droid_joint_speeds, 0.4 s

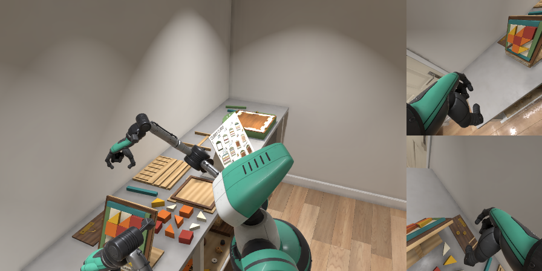R joints 119 57 -60 84 76 -100 28, 574 -336 357, 1 5 -100, 100 -8 0, 37, tips 16 11 115, 15 83 118, 6 44 74, -10 40 66, -22 39 60. L joints 107 52 -44 92 90 -102 6, 529 240 348, 0 0 -100, -82 57 0, 20, tips 17 -22 106, 17 -72 108, 6 -44 74, -10 -40 66, -21 -39 60. Torso joints 157. Base. Camera 320 902 1089, -7 -90 -43, -100 7 0

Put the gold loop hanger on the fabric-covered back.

[-0.33, 0.03, -0.16, -0.11, -0.11, 0.51, 0.18, 0.75, 0.001, 0.017, -0.007, 0.001, -0.019, -0.010, 0.000, 0.000, 0.000, 0.000, 0.000, 0.000, 0.000, 0.000, 0.000, 0.00, 0.00, 0.00, 0.00, 0.00, 0.00, 0.00, 0.79, 0.000, 0.000, 0.000, 0.000, 0.000, 0.000, 0.000, 0.000, 0.000, 0.000, 0.000, 0.000, 0.000, 0.000, 0.000, -0.001, 0.000, 0.000, 0.000]
